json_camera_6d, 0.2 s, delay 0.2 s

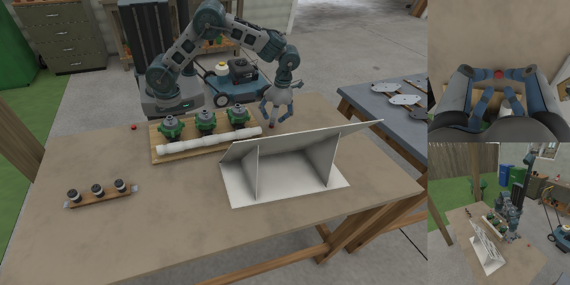R 255 -106 927, 1 69 72, -36 68 -65, 37, tips 0 -28 157, 28 0 157, 0 28 157, -28 0 157. Base. Camera 647, -1 -70 -72
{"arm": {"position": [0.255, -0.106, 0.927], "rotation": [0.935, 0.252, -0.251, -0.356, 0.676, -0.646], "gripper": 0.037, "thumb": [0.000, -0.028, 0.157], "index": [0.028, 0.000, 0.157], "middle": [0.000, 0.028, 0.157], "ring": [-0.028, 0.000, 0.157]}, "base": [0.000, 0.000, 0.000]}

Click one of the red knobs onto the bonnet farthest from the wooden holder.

{"arm": {"position": [0.256, -0.084, 0.950], "rotation": [0.934, 0.251, -0.253, -0.356, 0.676, -0.645], "gripper": 0.027, "thumb": [0.000, -0.024, 0.156], "index": [0.021, 0.000, 0.155], "middle": [0.000, 0.021, 0.155], "ring": [-0.021, 0.000, 0.155]}, "base": [0.000, 0.000, 0.000]}
